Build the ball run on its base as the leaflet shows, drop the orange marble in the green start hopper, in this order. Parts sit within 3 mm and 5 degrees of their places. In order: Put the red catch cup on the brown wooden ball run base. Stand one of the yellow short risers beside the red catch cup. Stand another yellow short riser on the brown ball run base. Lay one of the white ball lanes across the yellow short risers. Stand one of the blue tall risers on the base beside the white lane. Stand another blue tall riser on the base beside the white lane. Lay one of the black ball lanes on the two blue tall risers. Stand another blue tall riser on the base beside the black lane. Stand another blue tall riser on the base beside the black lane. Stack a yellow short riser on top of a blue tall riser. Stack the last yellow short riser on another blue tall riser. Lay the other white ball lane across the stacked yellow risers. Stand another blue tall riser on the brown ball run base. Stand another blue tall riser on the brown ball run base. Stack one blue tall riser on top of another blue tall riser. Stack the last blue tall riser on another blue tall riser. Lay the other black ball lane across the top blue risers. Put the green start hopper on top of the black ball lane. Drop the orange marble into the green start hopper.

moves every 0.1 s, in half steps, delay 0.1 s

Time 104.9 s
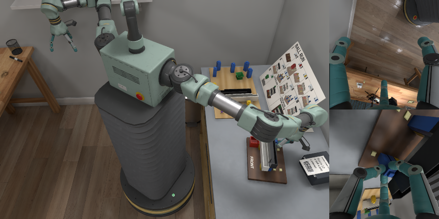C550 R616773417466594507407466515012t500495645i517509645m485509646e576694385 L340724566500600500581500441142t500582647i571459647m429459647e402674596

R497504500
hold
hold
hold
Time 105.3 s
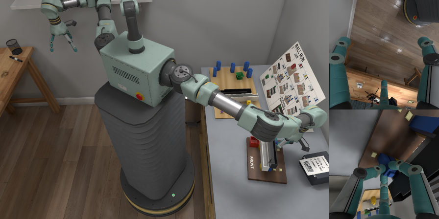C550 R616774417466594507407466515012t500495645i517509645m485509646e576694385 L340724566500600500581500442142t500582647i571459647m429459647e402674596

Ri490498496m510498496
Rt500499500i499500500m501500500
R497496500t500498500i501501500m499501500
Rt500497500i502501500m498501500
Rt500496500i503502499m497502499
Rt500487501i507505500m493504500
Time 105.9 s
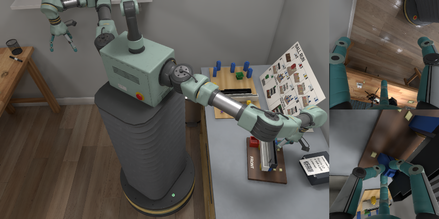C550 R616774417466594507407466515016t500493645i519510646m483509646e576694385 L340724566500600500581500442142t500582647i571459647m429459647e402674596

R499498498t500483501i509506500m492505500
Rt500486501i506504501m495503500
Rt500492501i501501501m500501500
R503480498i497498501
